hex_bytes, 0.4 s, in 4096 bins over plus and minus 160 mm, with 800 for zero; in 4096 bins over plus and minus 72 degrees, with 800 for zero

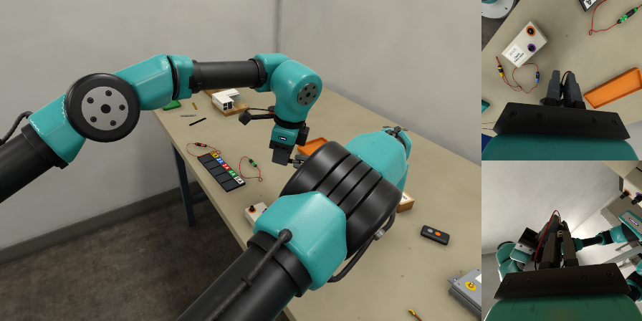R 123 449 600, -94 0 34, -22 76 -61, 9. L 82 448 624, -13 99 5, 34 -1 94, 11. Camera 600, -2 59 81, 100 4 0

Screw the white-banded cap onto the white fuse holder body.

8227A380280F7F7C14FFE800800800800800800FFF
